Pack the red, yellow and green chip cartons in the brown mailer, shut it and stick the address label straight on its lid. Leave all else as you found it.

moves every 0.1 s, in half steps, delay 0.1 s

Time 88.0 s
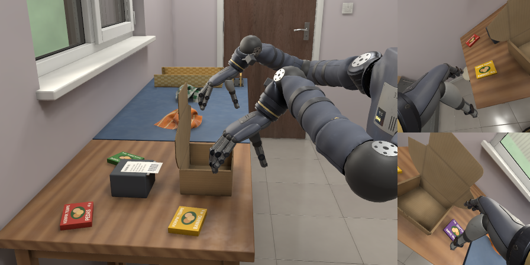C520 R518595575500600500400500493096t515488623i521606624m504606625r487607622l472604602e601577623 L524598464500600500600500507096t515512623i521394624m504394625r487393622l472396602e570568389

hold
R504500493494500499500 L501496486
R508498479485502495500 L501490464
R515496464475502493500 L502482437
R522496451467502491500 L503476415
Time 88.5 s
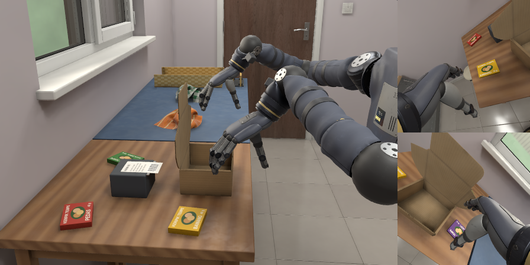C520 R520595571503599489400502494096t515488623i521606624m504606625r487607622l472604602e601577624 L524596456500600500600500507096t515512623i521394624m504394625r487393622l472396602e575568383

R527492444460504488500 L502470396
R531486439453506482500 L503466384
R531480437449506480500 L504466378e585486431
R532476439449506480500 L502468376e585482441
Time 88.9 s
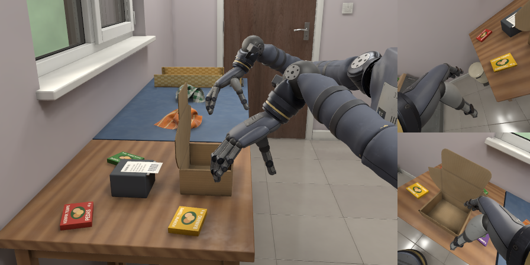C520 R526591556513589457401512495096t515488623i521606624m504606625r487607622l472604602e603578624 L525589432500600500600500507096t515512623i521394624m504394625r487393622l472396602e591565368

R534470443449508478500 L502468376
R533464447450508476500 L502468378
R532462451452508474500 L502472388
R529460457454508473500 L501474402
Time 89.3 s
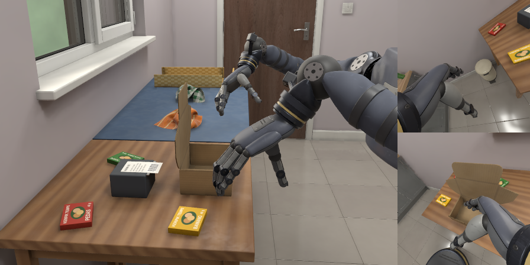C520 R533584545522568430403525494096t515488623i521606624m504606625r487607622l472604602e605579625 L525583409500600500600500507096t515512623i521394624m504394625r487393622l472396602e604564360

R525462466460506474500 L501480423
R522466474468506477500 L501486445
R516472481475504483500 L500492467
R511480486480502486500 L500496488
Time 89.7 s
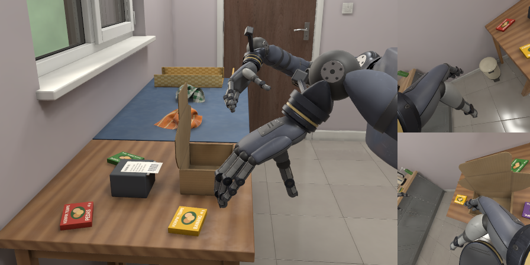C520 R539575536528539412409541489096t515488623i521606624m504606625r487607622l472604602e608579625 L525579393500600500600500507096t515512623i521394624m504394625r487393622l472396602e613563357

R506488491487502491500
hold
hold
hold
R500498500498500500500
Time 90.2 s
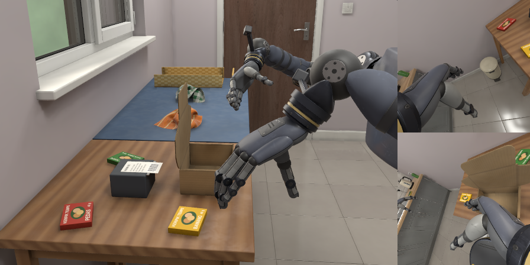C520 R540573535528533410411544488096t515488623i521606624m504606625r487607622l472604602e608579625 L525579393500600500600500507096t515512623i521394624m504394625r487393622l472396602e613563357

R499490494493502496500
R501472484482504490500e496498499
R502452472469508482500e494496499
R501432465456510473500e492494498
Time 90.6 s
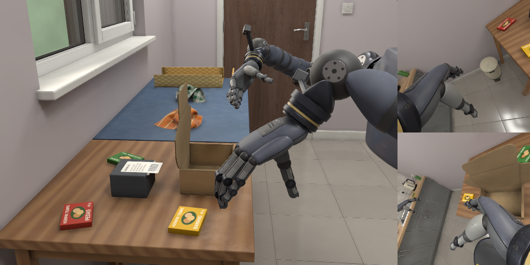C520 R540570533528526408412546486096t515488623i521606624m504606625r487607622l472604602e608579625 L525579393500600500600500507096t515512623i521394624m504394625r487393622l472396602e613563357

R501416465446512465500e494498499
R498400469436514455500e492498498
R494390476428512443500e490496498
R488386489420508431500e490494498
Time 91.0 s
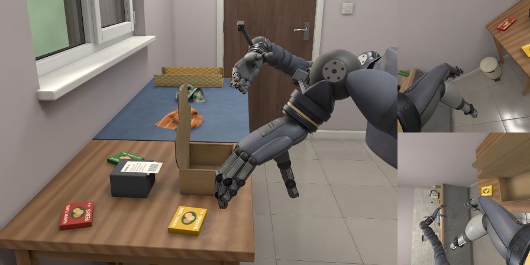C520 R539550526520481404424559473096t515488623i521606624m504606625r487607622l472604602e606578625 L525579393500600500600500507096t515512623i521394624m504394625r487393622l472396602e613563357

R477388504416506422500e487492495
R466400516413502413500e488492498
R458420526413498405500
R451442533412494401500
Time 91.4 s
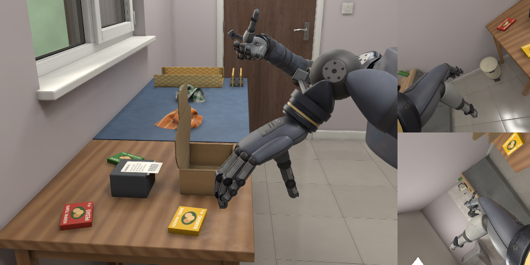C520 R532522528481422441465562429096t515488623i521606624m504606625r487607622l472604602e603576624 L525579393500600500600500507096t515512623i521394624m504394625r487393622l472396602e613563357

R446468534414492399500
R445494532418490400500
R450516525421490403500
R458534518429492408500
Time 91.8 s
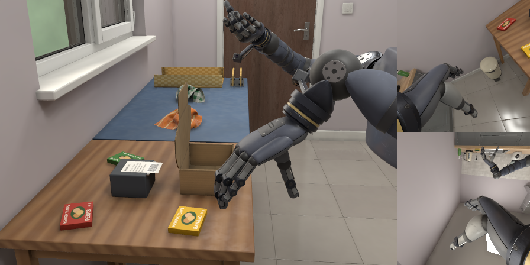C520 R520516536431430483500524403096t515488623i521606624m504606625r487607622l472604602e601575624 L525579393500600500600500507096t515512623i521394624m504394625r487393622l472396602e613563357

R467546512435496416500e490490498
R476552507443498426500e492490498
R485550503452498435500e494492499
R492546500462500446500e494492499
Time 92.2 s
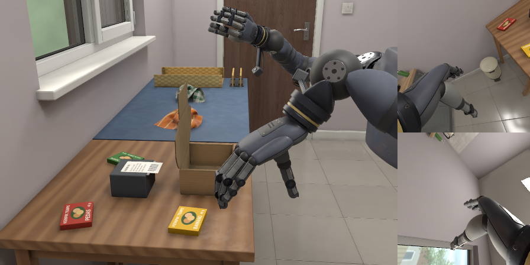C520 R511528540402482503502471404096t515488623i521606624m504606625r487607622l472604602e598573623 L525579393500600500600500507096t515512623i521394624m504394625r487393622l472396602e613563357

R496536499471502460500e494494499
R500526498481502472500
R500514500491500486500
R500504500497500495500
